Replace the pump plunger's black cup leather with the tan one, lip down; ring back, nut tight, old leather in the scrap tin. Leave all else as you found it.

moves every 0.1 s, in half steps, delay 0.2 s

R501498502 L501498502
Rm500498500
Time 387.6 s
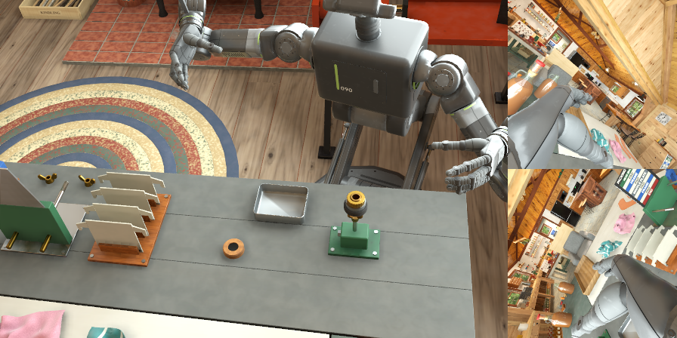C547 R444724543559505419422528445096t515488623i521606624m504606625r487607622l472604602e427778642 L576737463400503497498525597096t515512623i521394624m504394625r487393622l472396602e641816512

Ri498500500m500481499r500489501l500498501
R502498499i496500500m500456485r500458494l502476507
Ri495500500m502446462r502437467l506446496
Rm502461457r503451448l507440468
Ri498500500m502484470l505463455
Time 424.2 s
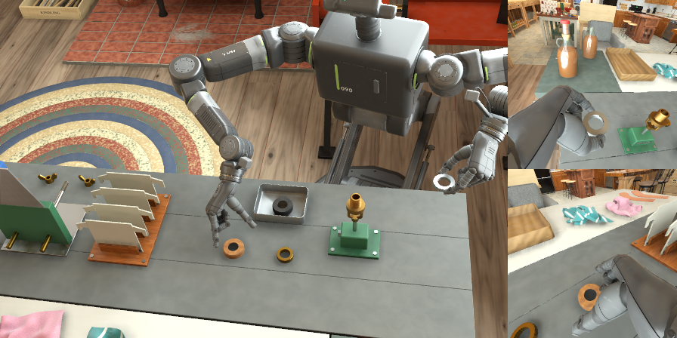C547 R453817479534575443414500450067t515490624i515601625m506543574r490540566l478539560e425770590 L585771477433574500500500600026t515481624i516425625m506455562r490457556l478458551e680742549

R501498502500500500500
hold
hold
R500514500t500506500i499496500
R500530500t500511500i499491500
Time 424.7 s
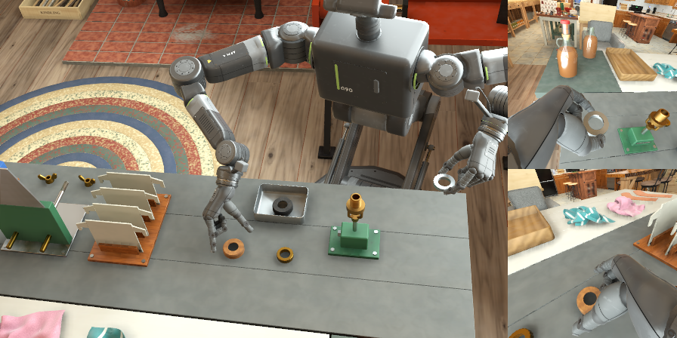C547 R453817479534575443414500449067t515490624i515601625m506543574r490540566l478539560e425770590 L585771477433574500500500600026t515481624i516425625m506455562r490457556l478458551e680742549

R500540500t500513500i500491500
R501536502t500512500i500494499
R501522502t500513500i500492499
Rt500511500i500490500
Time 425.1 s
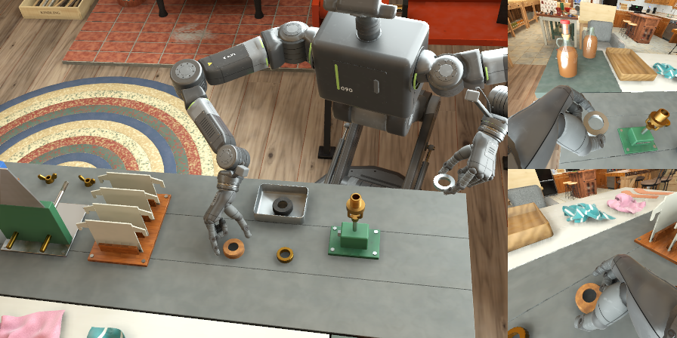C547 R453823478534575443414500449049t515503624i515591626m506543574r490540566l478539560e425773589 L585771477433574500500500600026t515481624i516425625m506455562r490457556l478458551e680742549

Rt500504500i500490500
Rt500503500i500495500
Rt500501500i500499500
Rt501509499i501493499m500500498r500500498l501500499
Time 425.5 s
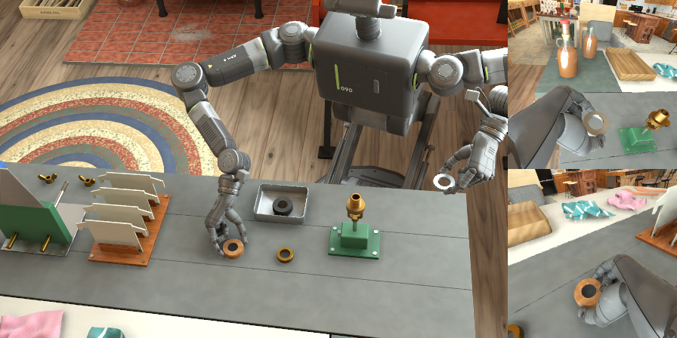C547 R453825478534575443414500449034t515513624i515581626m506543574r490540566l478539560e425774589 L585771477433574500500500600026t515481624i516425625m506455562r490457556l478458551e680742549

Rt501515498i502486498m500500497r500500497l501500497
R499494503t501516498i502484498m500500497
R501474502t501518497i502482497m500500497r500500497l501500497
R503450503t501517498i501484498m500500497r500500497
R522428501499494498500t501514498i501486498m500500497l500500498e497460499
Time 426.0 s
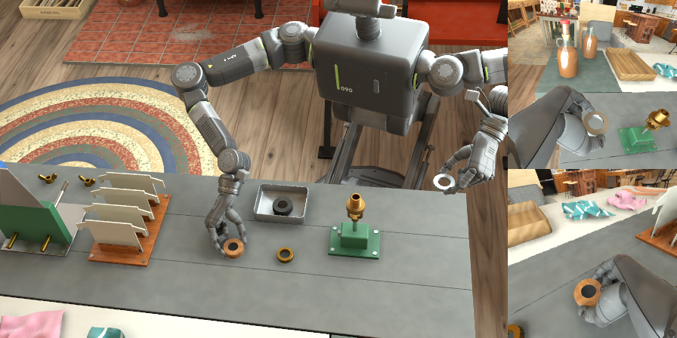C547 R453822478534575443414500449030t515516624i516578625m506543570r491540562l479539556e425773589 L585771477433574500500500600026t515481624i516425625m506455562r490457556l478458551e680742549

R546418500500488500500t500511499i500488499m500500497r500500497l500500498
R569416499500484500500t500509499i500491499m500500497l500500498
R584422499500482500500t500506499i500493499m500500497r499501497l500501498 L501498502
R589426499500480500500t501505500i501495500m500501498r499501499
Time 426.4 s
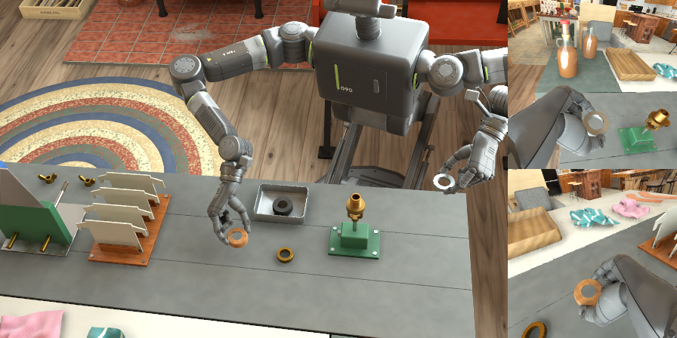C547 R461809478538575445417500444030t515516624i515578625m506543567r491540559l479539554e425766588 L585771477433574499500500600026t515481624i516425625m506455562r490457556l478458551e680742549

R589426499500480500500t500504500i501496500m500501500r499502500l500501500
R589428499500480500500t500504500i501497500m500500502r500501501l500500501e515458468
R591426499499480498500t500506499i500495499r500501501e519456464
R589428499500480500500t500508499i500493499m500500501e520456465
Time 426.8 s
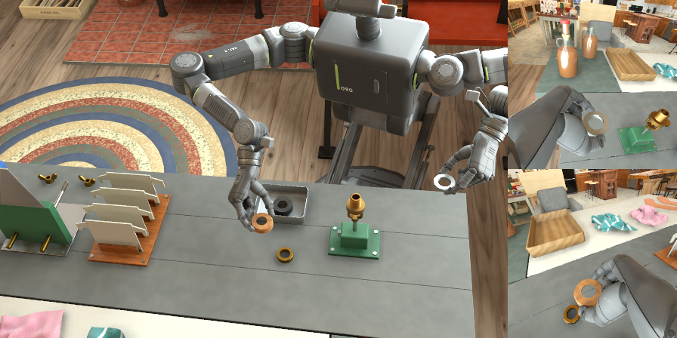C547 R479795478545575450425500433032t515515625i515579625m506544566r490541559l478541553e428759581 L585771477433574500500500600026t515481624i516425625m506455562r490457556l478458551e680742549

R589426499500480500500t501509499i501491499m500500499r500501499l500500499e524456464
R589426499500480500500t500510499i501490499m500501498r500501498l500501498
R589430499499480498500m500500497r500501498
R593440500499478498500m500501497r500501498
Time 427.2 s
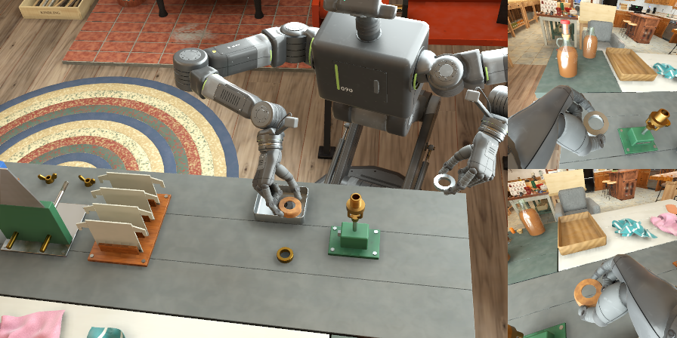C547 R499779478552575458436500423032t515516624i515579625m506544565r490542558l478541552e433750574 L585771477433574500500500600026t515481624i516425625m506455562r490457556l478458551e680742549

R600454501500478500500t501509499
R607476501500480500500
R607496501498480501500t501508499i501492499
R591508499497484499500
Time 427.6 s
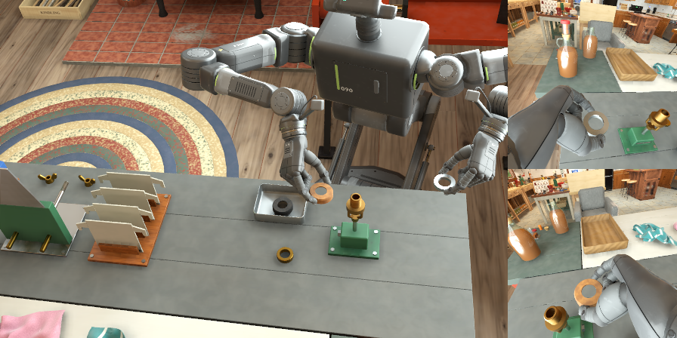C547 R517772478557575465447501415032t515516624i515579625m506545563r490543556l478541552e441744564 L585771477433574499500500600026t515481624i516425625m506455562r490457556l478458551e680742549

R567506500499488498500e532496467
R536504502m500500501
hold
hold
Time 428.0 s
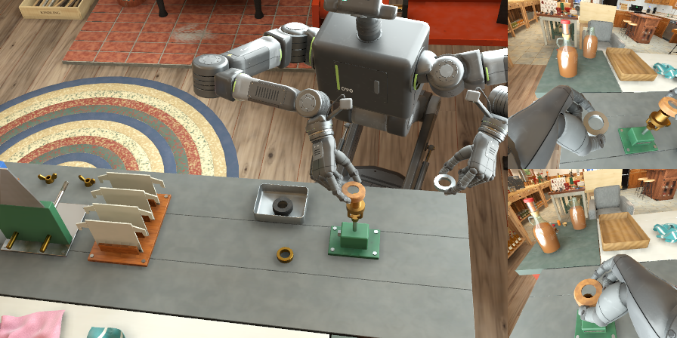C547 R532773477560574470454501411032t515515624i515579625m506545563r490543556l478541552e448744557 L585771477433574500500500600026t515481624i516425625m506455562r490457556l478458551e680742549

hold
hold
R499514503
R499532503
